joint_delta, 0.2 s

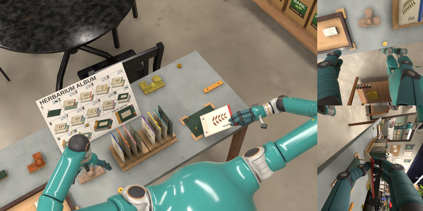R joints 65 113 -80 113 8 63 51, 353 -294 132, 9 95 -30, 2 30 95, 0, tips 0 -5 144, 12 9 147, -12 9 147. L joints 90 130 -45 136 -53 92 -53, 271 365 243, -1 1 -100, 0 -100 -1, 126, tips 0 75 145, 12 -74 147, -12 -74 147. Torso joints 411. Base. Camera -402 269 1620, 53 -15 -83, -32 -95 -3

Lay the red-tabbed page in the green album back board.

R549411495392481592546500t500516492i500483492m500484492 L500499501499500501501500 B500500500
